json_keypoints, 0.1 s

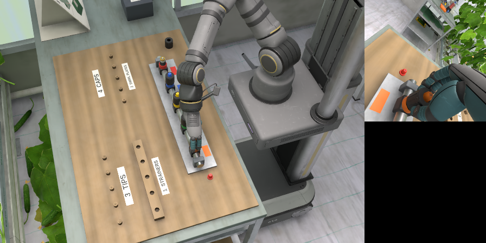R 394 166 92, 0 -1 -100, 27 96 -1, 22, tips 12 21 104, 20 56 105, 4 55 105. Base. Camera 626 767 1135, -17 -54 -82, -95 30 0
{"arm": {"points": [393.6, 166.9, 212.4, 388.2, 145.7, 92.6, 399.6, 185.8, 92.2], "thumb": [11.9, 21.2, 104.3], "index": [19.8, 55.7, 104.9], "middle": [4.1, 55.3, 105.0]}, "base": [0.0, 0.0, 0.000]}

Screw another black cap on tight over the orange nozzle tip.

{"arm": {"points": [394.2, 166.3, 213.9, 384.6, 156.8, 93.9, 404.1, 175.3, 93.9], "thumb": [15.2, 44.7, 95.6], "index": [18.1, 43.5, 101.0], "middle": [4.2, 41.9, 99.2]}, "base": [0.1, 0.0, 0.000]}
